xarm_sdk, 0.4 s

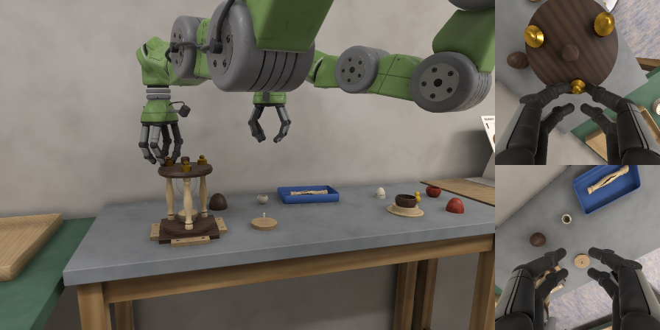R 592 -175 227, 0 1 -100, -82 -58 0, 32, tips 19 -24 146, 18 24 146, -18 24 146, -18 -23 146. L 665 126 187, 0 0 -100, -43 90 0, 19, tips 18 17 147, 18 -18 147, -18 -12 146, -18 13 146. Base. Camera -131 440 334, 79 -58 -20, -60 -80 -1
right.set_servo_cartesian([592.3, -174.7, 227.1, -179.8, 0.4, -54.7])
right.set_gripper_position(217)
right.move_thumb(18.5, -23.9, 146.3)
right.move_index(18.4, 24.3, 146.0)
right.move_middle(-18.4, 23.5, 146.4)
right.move_ring(-18.4, -23.4, 146.3)
left.set_servo_cartesian([664.9, 126.4, 187.1, 179.8, 0.0, -154.5])
left.set_gripper_position(130)
left.move_thumb(18.0, 17.3, 147.0)
left.move_index(18.4, -18.0, 147.1)
left.move_middle(-18.4, -11.9, 145.7)
left.move_ring(-18.4, 12.8, 145.8)
base.move(0.0, 0.0, 0.0)

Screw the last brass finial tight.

right.set_servo_cartesian([592.5, -174.7, 227.1, -179.7, 0.4, -54.7])
right.set_gripper_position(218)
right.move_thumb(18.5, -24.6, 146.4)
right.move_index(18.4, 24.2, 146.0)
right.move_middle(-18.4, 23.0, 146.3)
right.move_ring(-18.4, -23.5, 146.2)
left.set_servo_cartesian([665.0, 124.8, 186.5, 179.7, -0.1, -159.6])
left.set_gripper_position(19)
left.move_thumb(18.1, 6.7, 142.2)
left.move_index(18.4, -1.6, 140.8)
left.move_middle(-18.4, -1.6, 140.5)
left.move_ring(-18.4, 2.9, 140.5)
